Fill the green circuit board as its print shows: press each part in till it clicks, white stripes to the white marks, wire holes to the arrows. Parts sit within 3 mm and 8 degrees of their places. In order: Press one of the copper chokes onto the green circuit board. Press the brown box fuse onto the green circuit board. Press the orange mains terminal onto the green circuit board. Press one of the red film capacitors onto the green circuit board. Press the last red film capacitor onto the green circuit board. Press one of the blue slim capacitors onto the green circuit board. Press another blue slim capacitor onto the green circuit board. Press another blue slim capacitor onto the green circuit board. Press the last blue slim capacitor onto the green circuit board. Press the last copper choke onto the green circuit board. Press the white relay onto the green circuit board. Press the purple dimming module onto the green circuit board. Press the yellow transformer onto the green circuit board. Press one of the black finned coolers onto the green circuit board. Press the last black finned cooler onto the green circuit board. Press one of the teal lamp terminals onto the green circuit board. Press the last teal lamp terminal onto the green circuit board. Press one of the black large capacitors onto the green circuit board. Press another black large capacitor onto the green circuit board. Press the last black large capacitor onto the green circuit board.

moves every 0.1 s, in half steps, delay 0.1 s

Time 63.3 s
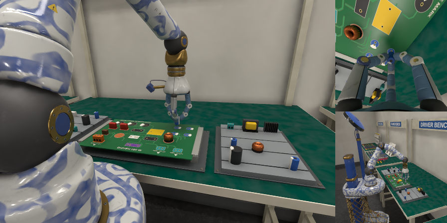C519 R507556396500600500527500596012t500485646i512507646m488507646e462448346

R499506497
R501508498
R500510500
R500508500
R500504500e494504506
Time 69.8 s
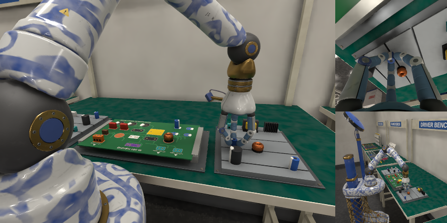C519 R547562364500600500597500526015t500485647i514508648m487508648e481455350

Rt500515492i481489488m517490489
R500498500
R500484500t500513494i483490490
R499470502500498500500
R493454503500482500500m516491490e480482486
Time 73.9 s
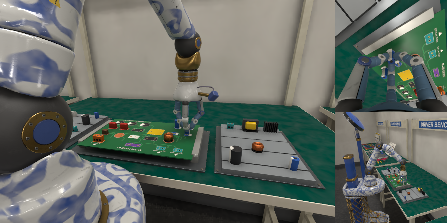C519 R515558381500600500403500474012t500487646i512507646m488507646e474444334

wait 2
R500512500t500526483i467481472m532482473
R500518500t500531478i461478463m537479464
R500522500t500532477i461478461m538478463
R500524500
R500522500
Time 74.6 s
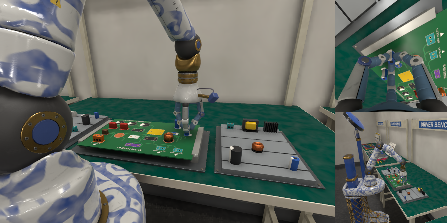C519 R515559381500600500403500474010t500488645i512507646m488507645e474444335

R499522497
hold
R498522499
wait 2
R498514499
R499508497
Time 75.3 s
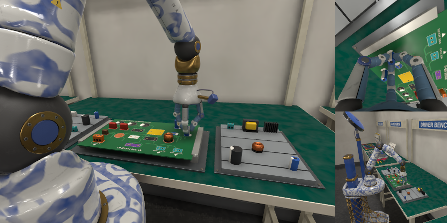C519 R515560381500600500403500474010t500488645i512506645m488507645e475444335

R501502498
R500498500
hold
R498498499t500530479i463479466m536479467
Rt500525484i468482474m531482475
Rm530483475
R501498498t500520488i473485481m526485482
Rt500507496i490494495m510494495
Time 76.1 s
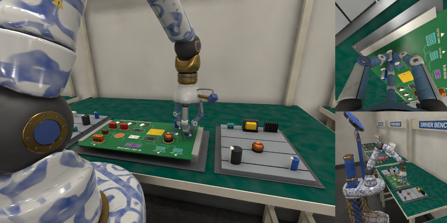C519 R515560381500600500403500474011t500487645i512506646m488507645e474444334

R500496500t500499500i500500499m501500500
Rt500499500i501500500m499500500
Rt500499499i501501499m499501499
Rt500499499i501501499m499501499
Rt500499499m499501499
R500498500t500498500i501501500m498501500
R498486499i501501500
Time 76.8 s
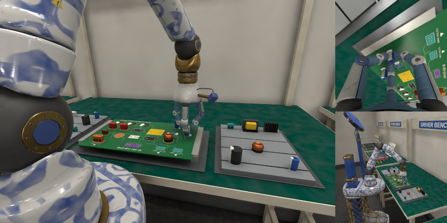C519 R515559381500600500403500474017t500484645i515508646m485509646e474444334

R493472503500498500500t500498501i502502501
R470462515t500497501i503502501m498501501
R444460532500496500500
R416472548500494500500
R397488560500492500500t500499500
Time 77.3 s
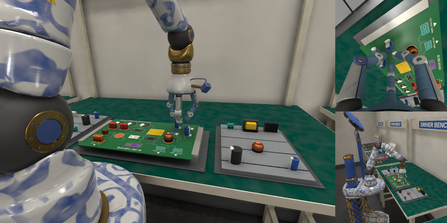C519 R508551385500600500404500472024t500480646i517510647m483510646e470441331

R387498565500490500500
R385500564499490502500t500499500
R385500564499492502500e464512532
R384500566502492501500e461514538
R382500565502492501500e465518540
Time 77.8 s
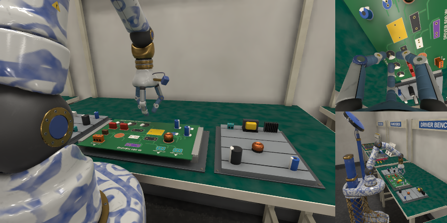C519 R478550402501600499406500465025t500479646i518510647m483510647e461443336

R385502564501492503500e466524542
R387502565501490503500
R385500564502490501500
R385500564502492501500
R387500565502492501500
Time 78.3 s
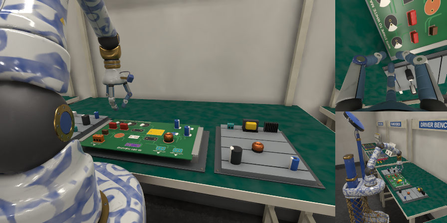C519 R446550420501600499410500457025t500479646i518510647m483510647e450450349

R394506560502492501500
R406512553502492501500
R436522537
R467528520502498501500
R489526507
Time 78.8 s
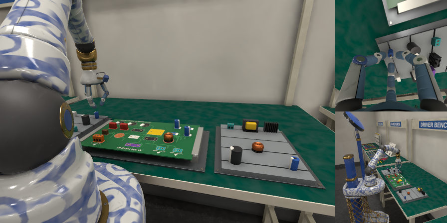C519 R418554436501600499413500451025t500479646i518510647m482510647e439465363

R499520502
R502512501
hold
hold
R503500499
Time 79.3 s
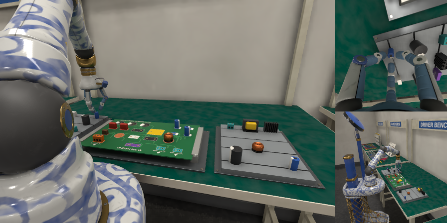C519 R417557437501600500413500450025t500479646i518510647m482510647e439466364

hold
R500500500
hold
R500508500
R503516499
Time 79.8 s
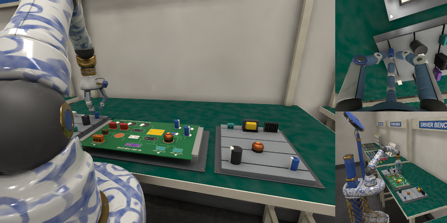C519 R418558437500600500413500450025t500479646i518510647m482510647e439466364

R503520499
R500518500t500502500i497499500m502499500e492506505
R500512500t500504500i496498500m504498500e492504502
R500506500i495497500
R500502500t500504500i495497500m505497500
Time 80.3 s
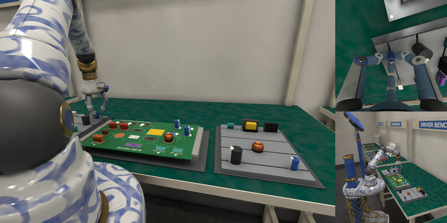C519 R418562437501600500413500450020t500481646i515509647m485509647e438467365

Rt500504501i495497500m505497500
Rt500504501i499500500m502499500
Rt500503498i494497497m506497497
Rt500510494i485491491m515492491
Rt500516490i477486484m523487484
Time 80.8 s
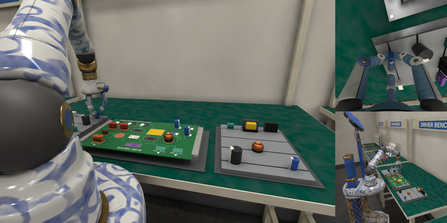C519 R418562437500600500413500450014t500484647i513508647m487508647e438467365

R500498500t500518490i476486483m523486483
R500486500
R501472498i477487484
R504454498500502500500
R512440495500510500500
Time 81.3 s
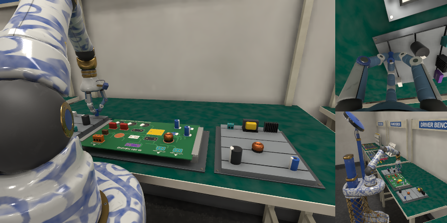C519 R418558436500600500413500451012t500485646i512506646m488507646e438466364

R534438485498530499500
R559446475497552501500
R581464465500572500500
R594482458500584500500
R599492459500590500500
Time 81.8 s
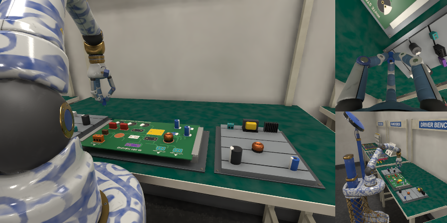C519 R433545430500600500400500495012t500485646i512506646m488507646e443456355

R601498460498590499500e515472467
R600500457498590499500e513478470
R598498456498590499500e516480472
R600498457498588499500e518484478
R599500459498588499500
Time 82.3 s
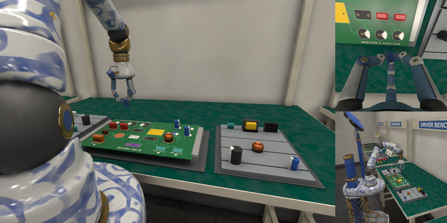C519 R461544418500600500432500573012t500485646i512506646m488507646e448448346

R599500459498590499500
R600500457500590500500
R600500457500590500500
R600500457498590499500
R599500459498588499500
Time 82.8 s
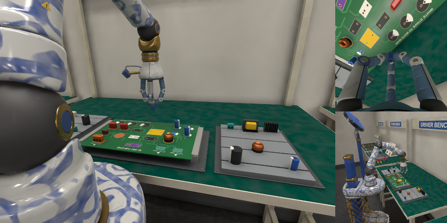C519 R488544406499600500512500599012t500485646i512506646m488507646e454445342

R597504458498588499500e513508513
R597516458498586499500e515514523
R590528463501582498500e520518528
R568534471501562498500
R545536480498540499500
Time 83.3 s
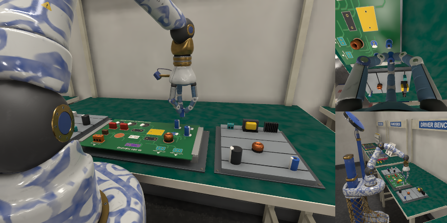C519 R514549395500600500580500560012t500485646i512506646m488507646e460448346

R521530492498518499500
R507522497501506498500t500517490i477488484m522487485
R499512497
R499506502
hold
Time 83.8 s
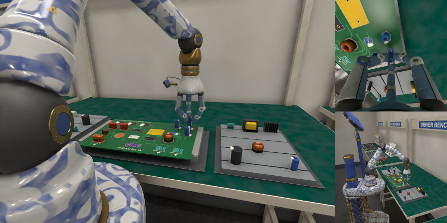C519 R518555393500600500588500548012t500486645i512507646m488507646e462451350

hold
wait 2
R500502500
R500506500
R500508500
R501508498
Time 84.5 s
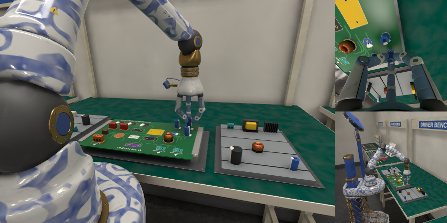C519 R518556393500600500587500549012t500486645i512507646m488507646e463452351

R501508498
R500506500
hold
R500504500
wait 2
R501512498t500525484i468482473m531481474
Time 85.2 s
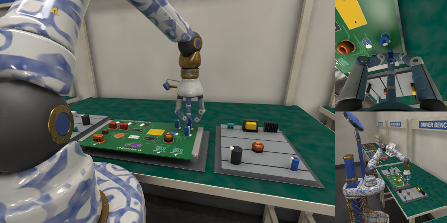C519 R518557393500600500587500549011t500486645i511507646m488507646e463452352

R501520498t500531478i462478463m537478464
R500524500t500531478i462478463m538477463
R500526500
R500522500i463478463m538478463
R500524500
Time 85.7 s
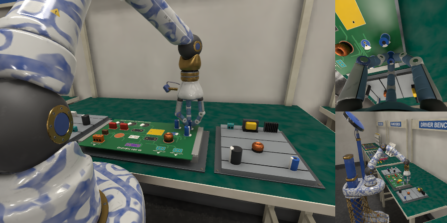C519 R518560393500600500587499548010t500486645i511507645m489507645e463453353

R500524500
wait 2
R500516500
R500508500
R500502500
R500498500
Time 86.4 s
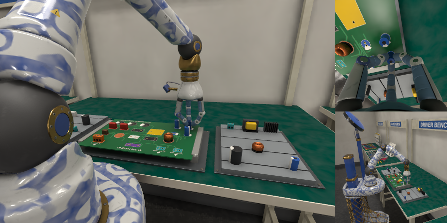C519 R518559393500600500588500548010t500486645i511507645m489507645e463453352

R500496500
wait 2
R500500500t500517491i478487485m522487485
Rt500501500i499500500m501500500
Rt500499500i501500500m499500500
R500502500t500499500i501501500m499501500
Rt500499499i501500499m499500499
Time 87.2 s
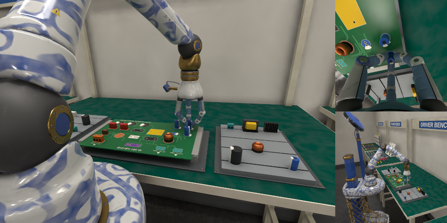C519 R518559393500600500587500549015t500484646i513508646m486508646e463453352

hold
R500500500
R500486500
R501472498t500498500i501501500m499501500
R505460496
R513456489i503502500m498502500
R535470465t500499501i503502501m497502501
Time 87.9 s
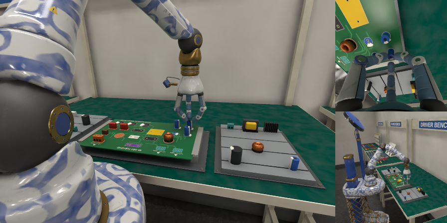C519 R519554393500600500587500549019t500482645i514508645m485509646e463451350

R561486441t500499501i503502501
R581496422t500498501i502501501e537500489
R592500412
R595500407i501500500m499500500
R597500407
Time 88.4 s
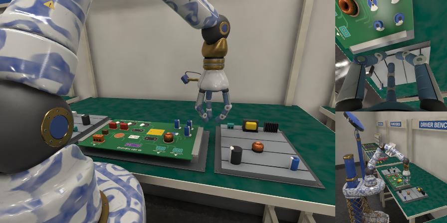C519 R536550376500600500587500549025t500480646i517510646m483511646e471449345

R596500408498498499500
R594500409
R594506409e566524490
R590512411e568530491
R571522431
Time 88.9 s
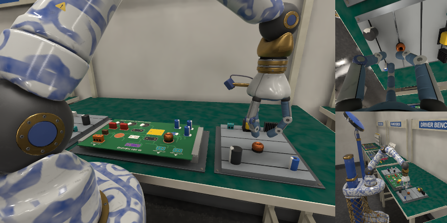C519 R562550350499600500587501549026t500479646i518510646m482511646e489454341

R550528451
R527524474
R510520492
R501512498
R500506500
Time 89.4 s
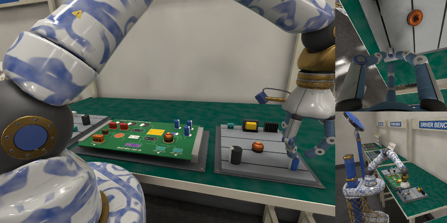C519 R574556339500600500587501549026t500479646i518510646m482511646e501460340

hold
hold
hold
R500508500
R499516502
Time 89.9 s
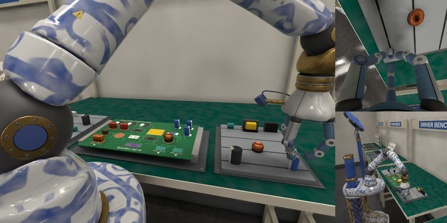C519 R575557339500600499587500549026t500479646i518510646m482511646e501460340

R499520502
R500518500t500502500i498499500m502499500
R500512500t500504500i496498500m504498500
R500508500
Rt500504500i496498500m504498500
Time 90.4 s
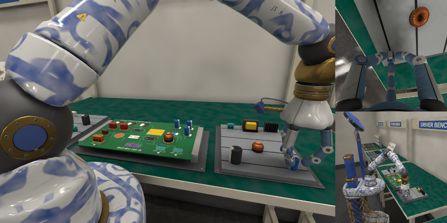C519 R574562339500600499587500549021t500482646i516509646m484509646e502461341

Rt500504500i496498500m504498500
Rt500504500i496498500m504498500
Rt500500499i499499499m501499499
Rt500507496i490494494m510494494
Rt500514492i482489488m518489488
R500498500t500518490i477487484m523487484
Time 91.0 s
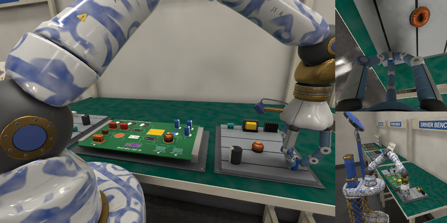C519 R575562339500600499587500549014t500485646i513508646m487508646e502462341

R500486500
R496470502500496500500
R485452510500482500500t500517491
R473442519500464500500
R452448530500440500500
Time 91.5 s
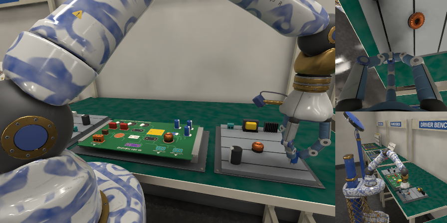C519 R573556340500600500584500555012t500486645i512507645m488507645e499458339

R437460539500422500500e446458482
R432478544499412502500
R430492547499408502500
R429498546499408502500
R427500545499410502500
